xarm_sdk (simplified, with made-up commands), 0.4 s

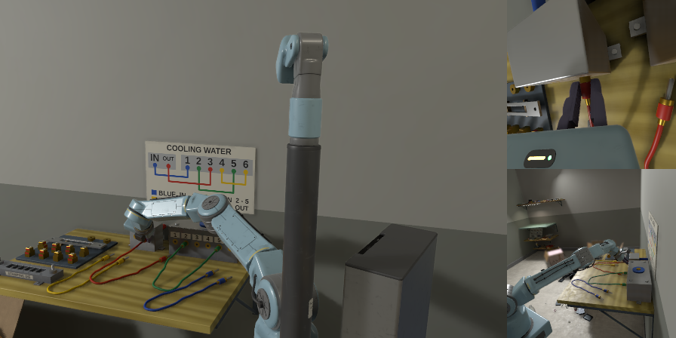R 814 -257 58, 41 -52 -75, -91 -32 -27, 15. Base. Camera -357 754 636, 55 -81 -20, -82 -57 2
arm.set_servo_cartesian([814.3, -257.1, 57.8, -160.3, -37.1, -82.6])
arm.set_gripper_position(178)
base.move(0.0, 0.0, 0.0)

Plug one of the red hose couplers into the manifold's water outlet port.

arm.set_servo_cartesian([814.1, -255.3, 57.8, -160.2, -37.3, -82.8])
arm.set_gripper_position(309)
base.move(-0.1, 0.1, 0.0)
